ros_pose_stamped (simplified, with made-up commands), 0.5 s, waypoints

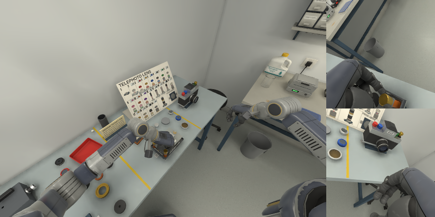R 484 -399 191, 0 0 -100, 99 17 0, 21, tips 14 29 124, 23 64 125, 7 65 125, -10 40 66, -21 39 60. L 432 -61 73, 0 0 -100, -8 100 0, 9, tips 15 -28 124, 16 -60 126, 7 -45 71, -9 -41 63, -22 -40 57. Base. Camera 114 -11 701, 70 -8 -71, -11 -99 0
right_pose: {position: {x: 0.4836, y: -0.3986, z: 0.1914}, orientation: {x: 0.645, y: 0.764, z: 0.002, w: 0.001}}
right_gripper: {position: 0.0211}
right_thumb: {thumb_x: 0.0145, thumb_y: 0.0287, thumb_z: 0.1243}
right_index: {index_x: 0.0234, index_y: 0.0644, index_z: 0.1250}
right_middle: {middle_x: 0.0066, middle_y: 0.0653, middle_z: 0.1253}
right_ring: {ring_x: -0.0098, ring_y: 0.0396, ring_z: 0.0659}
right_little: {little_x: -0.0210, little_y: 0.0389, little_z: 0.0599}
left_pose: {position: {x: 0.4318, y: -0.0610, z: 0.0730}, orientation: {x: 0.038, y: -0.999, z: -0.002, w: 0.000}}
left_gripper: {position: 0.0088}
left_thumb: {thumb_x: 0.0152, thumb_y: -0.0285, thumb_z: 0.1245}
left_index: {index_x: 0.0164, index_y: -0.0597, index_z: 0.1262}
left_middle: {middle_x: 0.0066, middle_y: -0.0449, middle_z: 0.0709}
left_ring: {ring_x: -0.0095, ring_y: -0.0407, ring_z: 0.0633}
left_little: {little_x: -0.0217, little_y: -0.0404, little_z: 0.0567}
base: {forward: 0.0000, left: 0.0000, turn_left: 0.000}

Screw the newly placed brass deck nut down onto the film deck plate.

right_pose: {position: {x: 0.4836, y: -0.3987, z: 0.1913}, orientation: {x: 0.645, y: 0.764, z: 0.002, w: 0.001}}
right_thumb: {thumb_x: 0.0146, thumb_y: 0.0288, thumb_z: 0.1243}
right_index: {index_x: 0.0234, index_y: 0.0648, index_z: 0.1256}
right_middle: {middle_x: 0.0066, middle_y: 0.0651, middle_z: 0.1253}
right_ring: {ring_x: -0.0099, ring_y: 0.0400, ring_z: 0.0654}
right_little: {little_x: -0.0212, little_y: 0.0397, little_z: 0.0593}
left_pose: {position: {x: 0.4316, y: -0.0610, z: 0.0732}, orientation: {x: 0.039, y: -0.999, z: 0.001, w: 0.000}}
left_gripper: {position: 0.0000}
left_thumb: {thumb_x: 0.0085, thumb_y: -0.0423, thumb_z: 0.1227}
left_index: {index_x: 0.0223, index_y: -0.0468, index_z: 0.1232}
left_middle: {middle_x: 0.0066, middle_y: -0.0449, middle_z: 0.0710}
left_ring: {ring_x: -0.0095, ring_y: -0.0407, ring_z: 0.0635}
left_little: {little_x: -0.0209, little_y: -0.0406, little_z: 0.0557}
base: {forward: 0.0001, left: 0.0004, turn_left: 0.000}
